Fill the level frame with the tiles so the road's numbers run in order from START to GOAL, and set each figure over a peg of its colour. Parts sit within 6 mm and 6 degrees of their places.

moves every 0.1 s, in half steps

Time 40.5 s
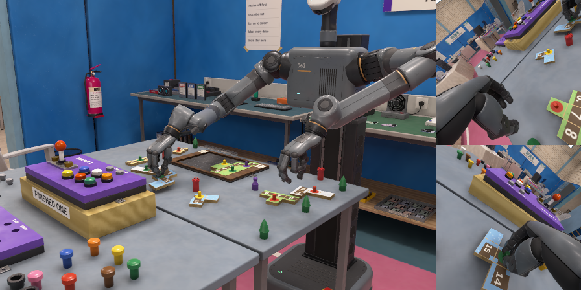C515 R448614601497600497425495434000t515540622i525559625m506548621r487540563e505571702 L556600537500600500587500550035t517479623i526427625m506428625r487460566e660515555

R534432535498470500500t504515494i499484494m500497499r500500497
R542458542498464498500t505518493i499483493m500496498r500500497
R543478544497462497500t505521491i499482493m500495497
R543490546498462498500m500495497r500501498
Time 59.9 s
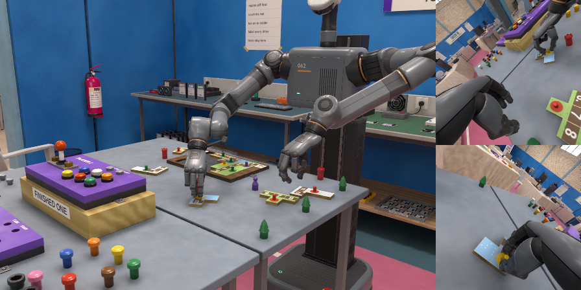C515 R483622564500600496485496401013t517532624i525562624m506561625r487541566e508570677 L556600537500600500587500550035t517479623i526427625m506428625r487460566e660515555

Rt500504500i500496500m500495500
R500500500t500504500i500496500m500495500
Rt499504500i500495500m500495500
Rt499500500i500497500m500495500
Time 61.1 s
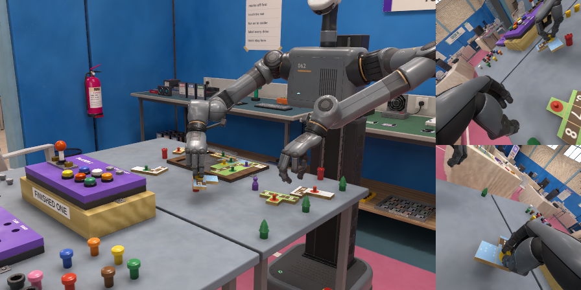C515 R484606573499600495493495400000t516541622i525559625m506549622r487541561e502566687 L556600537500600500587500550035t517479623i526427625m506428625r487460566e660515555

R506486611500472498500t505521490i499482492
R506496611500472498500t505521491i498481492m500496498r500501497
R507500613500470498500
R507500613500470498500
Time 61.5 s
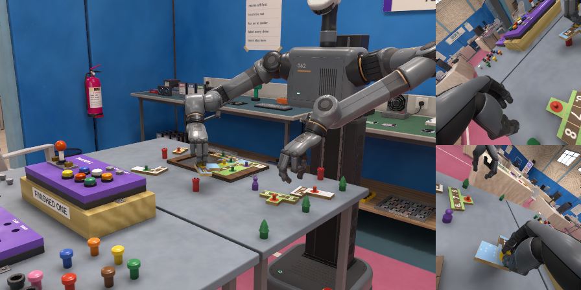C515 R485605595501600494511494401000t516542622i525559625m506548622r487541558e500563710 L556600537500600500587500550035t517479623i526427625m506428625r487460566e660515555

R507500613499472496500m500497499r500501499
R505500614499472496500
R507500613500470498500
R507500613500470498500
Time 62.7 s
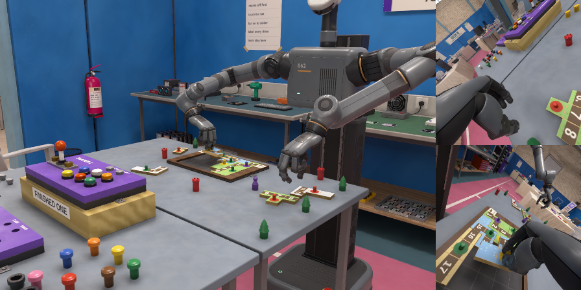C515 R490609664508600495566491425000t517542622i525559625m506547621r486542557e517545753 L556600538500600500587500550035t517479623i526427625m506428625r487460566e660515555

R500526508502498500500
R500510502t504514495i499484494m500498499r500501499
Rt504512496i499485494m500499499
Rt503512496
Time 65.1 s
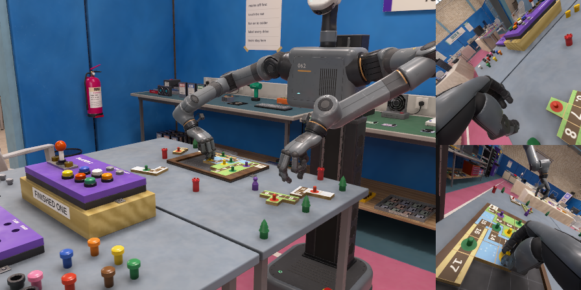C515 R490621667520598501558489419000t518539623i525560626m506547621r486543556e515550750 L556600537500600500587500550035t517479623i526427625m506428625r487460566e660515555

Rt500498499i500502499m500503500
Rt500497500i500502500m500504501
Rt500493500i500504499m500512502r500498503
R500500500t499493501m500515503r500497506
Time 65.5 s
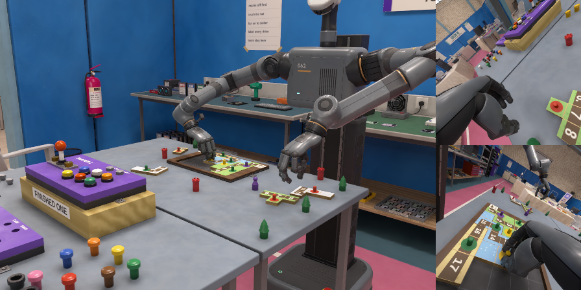C515 R490621667520598501558489419004t518537622i525563625m506552621r486543556e515550750 L556600537500600500587500550035t517479623i526427625m506428625r487460566e660515555

Rt499493501m500516503r500498507
Rt499493501m500512502r500499506
R500486502t499491501i500499500m500503501r500500505 L505500497500506500500
R500466500m500498500 L512500489500512500500
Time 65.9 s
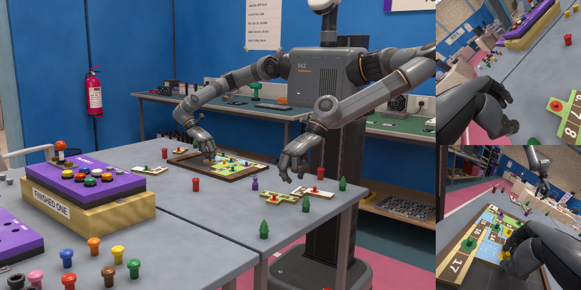C515 R490620667520598501558489419021t517529623i525565624m506568625r487540564e515550750 L557600537500600500587500548035t517479623i526427625m506428625r487460566e661514556

R507452478500510500500t500498501r500500502e498474509 L524500480500522500500
R517446449500524502500t500502500e495470507 L535500472500532500500
R526460431501530504500e494478501 L538498467500534500500
R530482424498532502500e493490495 L536498467500534500500i500501500
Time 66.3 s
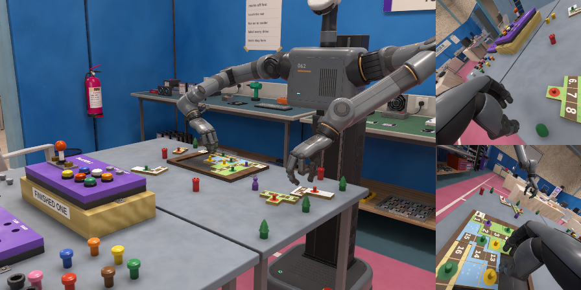C515 R494610657519598498546490412020t517528624i525564624m506565624r487540566e515544751 L563600532500600500596500529035t517479623i526427625m506428625r487460566e663509557

R530498422498534502500e490494492 L536500467500534498500
R528502422499536504500t500501500e485494487 L534500470500534498500e511504502
R532500421501536504500e482498482 L537500471500534500500
R537498418501536504500e482514475 L541502471500536500500
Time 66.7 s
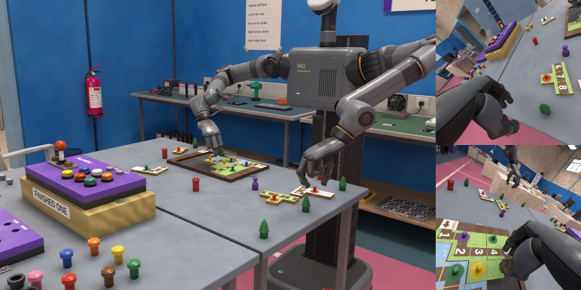C515 R500610641515599495522491403019t517529623i525564624m506565624r487540566e511543748 L571600525500600500600500505035t517479623i526428625m506428625r487460566e666509558

R540498413499538506500e489544470 L540500469500538500500
R540500413499538506500e502580461 L540500469500540500500
R540500413499540504500e513608448 L538498467500540500500
R540500413499540504500e522616434 L538498467500540500500
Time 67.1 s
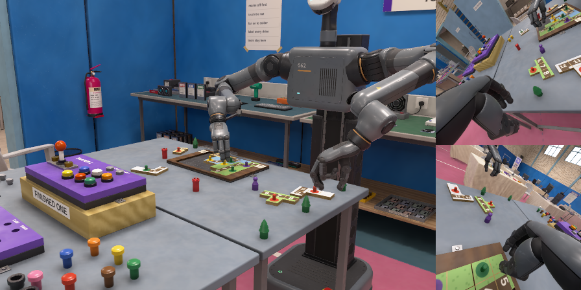C515 R508610622510599492494492400019t517529623i525564624m506565624r487540566e511558739 L580600517500600500597500476035t517479623i526428625m506428625r487460566e667515557

R542500413501540504500 L540500467500538500500
R544498412501540504500 L542502466500538500500
R544500414501538506500 L541502464500538500500
R547500416503538505500 L539500465500538498500
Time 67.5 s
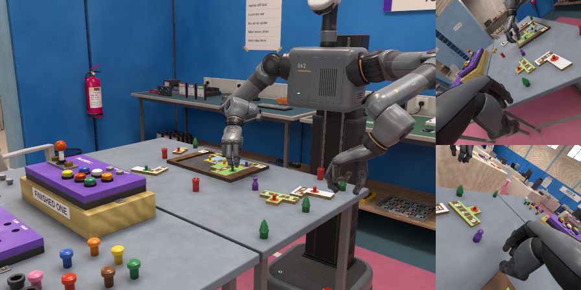C515 R516610606505599490469492405019t517529623i525564624m506565624r487540566e516579719 L588600511499600500588501452035t517479623i526428625m506428625r487460566e663520555

R549498417503538503500 L540500467500538498500
R549498417502538502500 L538502467500536498500
R549500417503538503500 L535502472500532500500
R552500419505538503500 L526500478498524500500
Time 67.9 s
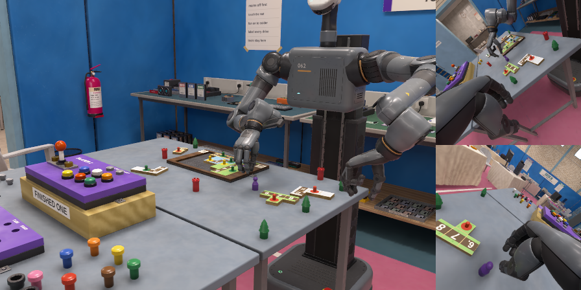C515 R526610587500600492443493418019t517529623i525564624m506565624r487540566e525589693 L596600504500600500571501430035t517479623i526428625m506428625r487460566e654525554

R552500421504538501500 L517500486498514498500
R552500421502536502500e544488386 L507500494500506498500
R554502422503536503500e531468389
R551510425505536503500e540464395
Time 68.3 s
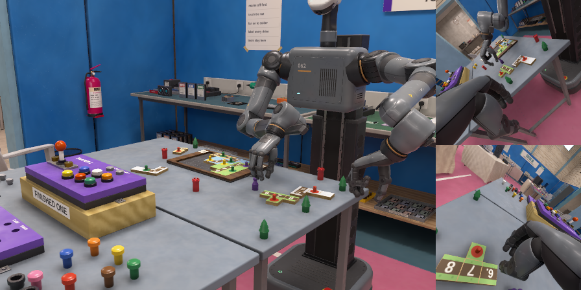C515 R538610568496600496420494441019t517529623i525564624m506565624r487540566e534586668 L599600501500600500564500423035t517479623i526428625m506428625r487460566e651527554

R545516435504532501500e554468412
R533522456502522500500e543478443
R517522476500512500500e518484471 L500498502
R505514493e502492489
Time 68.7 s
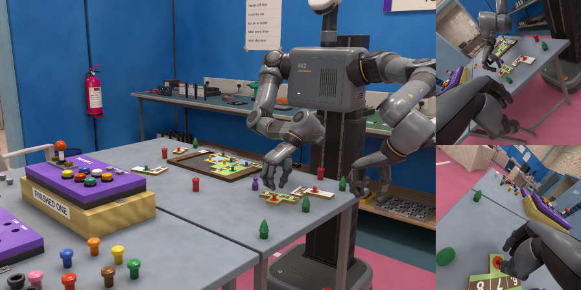C515 R546614557495600499410495456019t517529623i525564624m506565624r487540566e543581654 L599600501500600500564500424035t517479623i526428625m506428625r487460566e651527554

R500504500
hold
hold
R492508502
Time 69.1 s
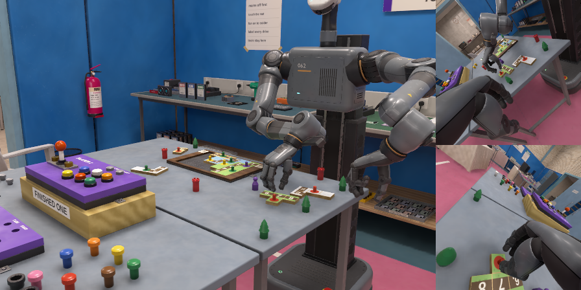C515 R546615557495600498410495456019t517529623i525564624m506565624r487540566e543580654 L599600501500600500564500424035t517479623i526428625m506428625r487460566e651527554

R487518505
R489528505
R495530503t500502500i500498500m500498500
R500526500t500505500i500496500m500496500
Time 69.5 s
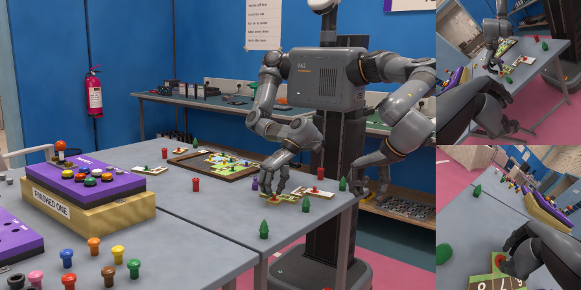C515 R543620557495600498410495456018t517530623i525564624m506564624r487540566e542582655 L599600501500600500564500424035t517479623i526428625m506428625r487460566e651527554

R500518500m500496500
Rt500504500i500496500m500496500
R500502502t500504500i500496500m500496500
Rt500504500i500496500m500495500
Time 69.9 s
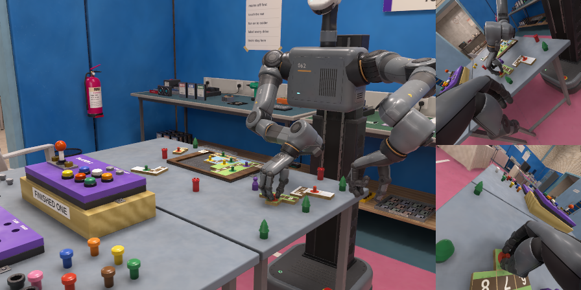C515 R544623557495600498410495456009t517534624i525560624m506560624r487540566e543582656 L599600501500600500564500424035t517479623i526428625m506428625r487460566e651527554

R500500500t500504500i500495500m500495500
Rt500499500i500501500m500495500
Rt500501500i500499500m500499500
R500496500t501512496i500495498m500497498r500500499
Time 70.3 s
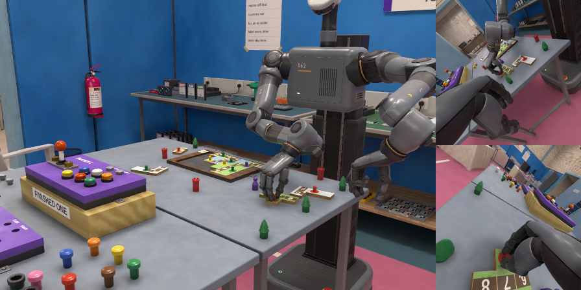C515 R544623557495600498410495456005t517535624i524558625m506555625r487540566e543582656 L599600501500600500564500424035t517479623i526428625m506428625r487460566e651527554

R500480500t502520493i499490497m500494496r500500497
R498458502t502518494i499491497
R495430507500496500500t503518493i499489496m500493496r500500497
R492412512500490500500i499488495r500500497e473490500
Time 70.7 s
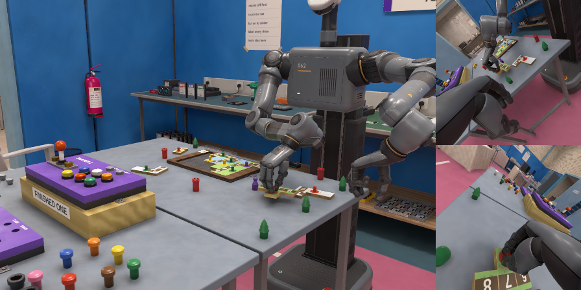C515 R543614558495600498411495455000t516539623i524557625m506554623r487540563e541581655 L599600501500600500564500424035t517479623i526428625m506428625r487460566e651527554

R487422523500478500500t503520491i499487494m500492496e459496517
R477446536502470500500t504523490i499486494m500491496r500500497e442498535
R475472543502466500500t504524489i499485494e441502550
R475492543502464500500i499483493m500494497r500501497e447506559
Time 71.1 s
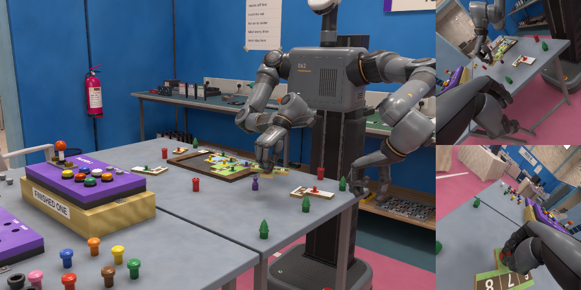C515 R539601565495600498422495438000t516541622i524558625m506549622r487541560e530581662 L599600501500600500564500424035t517479623i526428625m506428625r487460566e651527554

R474500541502464500500m500496498
R474500541502464500500i498481492m500498499r500501498
R475500543500462500500
R475500543500462500500
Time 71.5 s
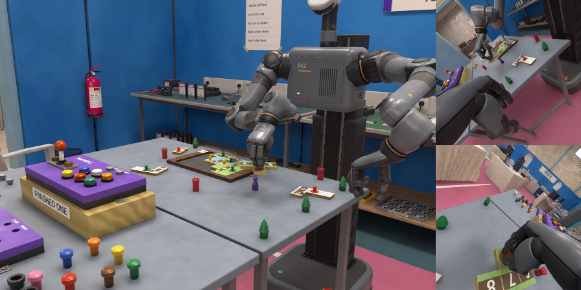C515 R534601574496600497443496418000t516542622i525558625m506549621r487542557e521582676 L599600501500600500564500424035t517479623i526428625m506428625r487460566e651527554

R475498543502464500500r500501499
R475500543502464500500
R474500541500464500500
R474500541500464500500
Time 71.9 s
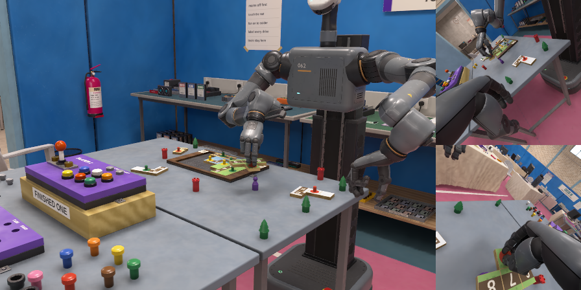C515 R529601582497600497465496407000t516542622i525558625m506549621r486543557e513580691 L599600501500600500564500424035t517479623i526428625m506428625r487460566e651527554

R475500543502464500500
R475500543502464500500e467466556
R475500543502464502500t505522490i498480492m500499500
R477500542500464502500
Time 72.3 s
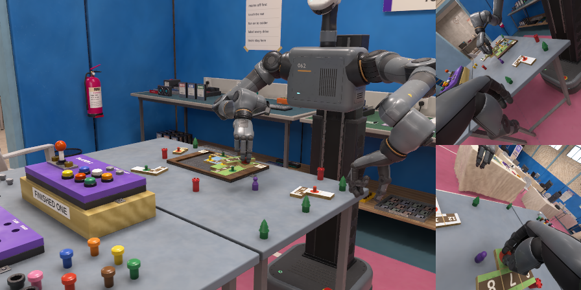C515 R523601593497600498495497400000t516542622i525558625m506549621r486543556e507573704 L599600501500600500564500424035t517479623i526428625m506428625r487460566e651527554

R477500542500462500500
R475500543502462500500
R476498540502464502500
R476498540500464502500
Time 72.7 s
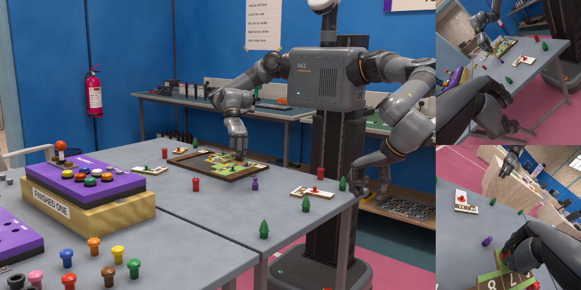C515 R518601602497600497523498403000t516542622i525558625m506549622r486543556e502564714 L599600501500600500564500424035t517479623i526428625m506428625r487460566e651527554

R477500542500462500500
R475502543502462500500
R475500543502464502500
R477500542500464502500
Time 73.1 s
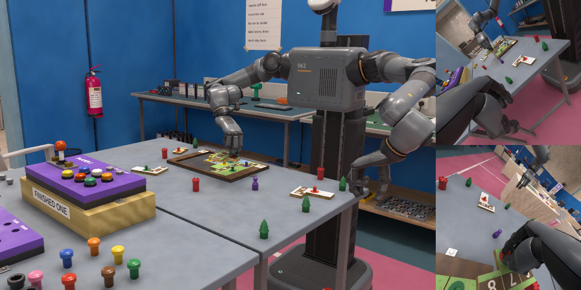C515 R513601610497600497546498411000t516542622i525558625m506549622r486543556e500556721 L599600501500600500564500424035t517479623i526428625m506428625r487460566e651527554

R477500542500462500500
R477500542502462500500t506522490i498479490m500499500
R477500544502462502500
R477500544500462502500
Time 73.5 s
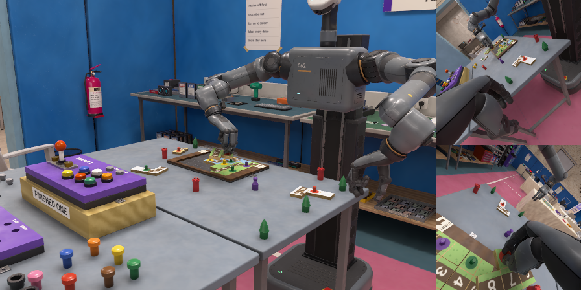C515 R508601620498600496571499430000t516542622i524558625m506549622r486543556e499551724 L599600501500600500564500424035t517479623i526428625m506428625r487460566e651527554

R475500543500464502500
R477500542500464500500
R477500542500462500500
R475500543500462502500
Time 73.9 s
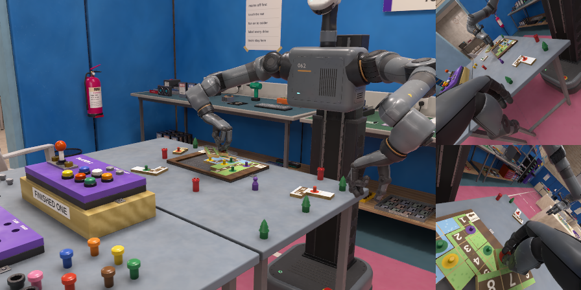C515 R502601630498600495588499453000t516542622i524558625m506549622r486543556e499549726 L599600501500600500564500424035t517479623i526428625m506428625r487460566e651527554

R474500541500464502500t505522490m500500501
R476500540500464502500
R477500542500462502500
R477502542500462502500
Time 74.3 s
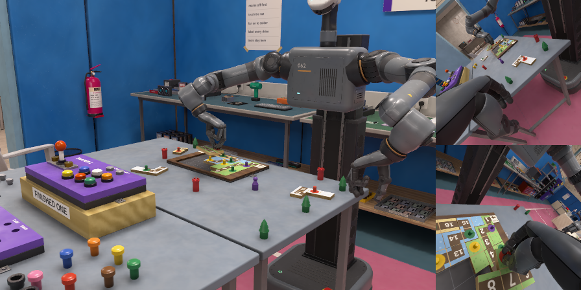C515 R497601639499600494598500479000t516542622i524558625m506549623r486543556e498547726 L599600501500600500564500424035t517479623i526428625m506428625r487460566e651527554

R477508542500464502500e494480499
R477516542500464502500
R478532538500466502500
R481550533500470500500
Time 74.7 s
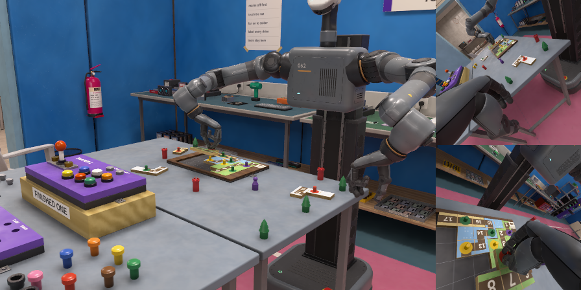C515 R492604647499600494600501503000t516542622i524558625m506549623r486543556e498545726 L599600501500600500564500424035t517479623i526428625m506428625r487460566e651527554

R488550521500482500500
R494540510500492502500
R498522502
hold
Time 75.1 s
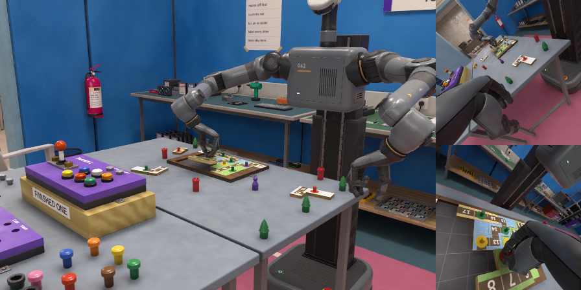C515 R490614651500600494599501516000t516542622i524558625m506549623r486543556e498549725 L599600501500600500564500424035t517479623i526428625m506428625r487460566e651527554

Rt506521490i498478490m500501500
hold
hold
R498502502503502497500
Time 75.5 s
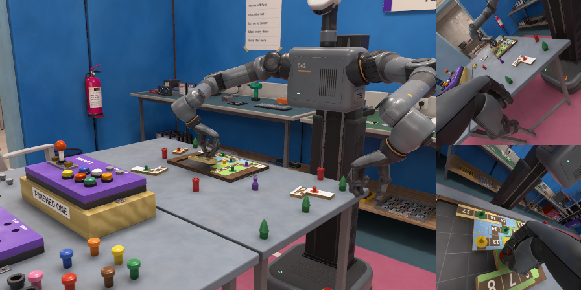C515 R490614651499600494599502515000t516542622i524558625m506549622r486543556e498549725 L599600501500600500564500424035t517479623i526428625m506428625r487460566e651527554

R498506502507504494500
R497512503508506492500
R497516503509506494500
R498518502507504496500
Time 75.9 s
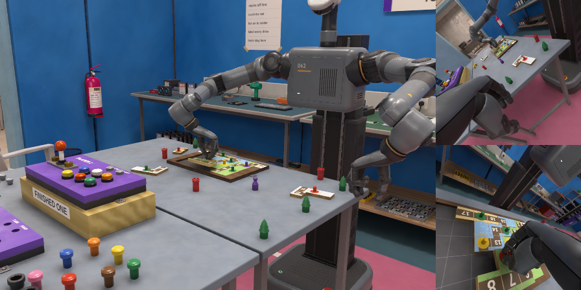C515 R489616652504600500599496511000t516542622i524558625m506549622r486543556e498551722 L599600501500600500564500424035t517479623i526428625m506428625r487460566e651527554

R498516502
R500510502t506521491m500502501
R502508502
R502508502502500498500
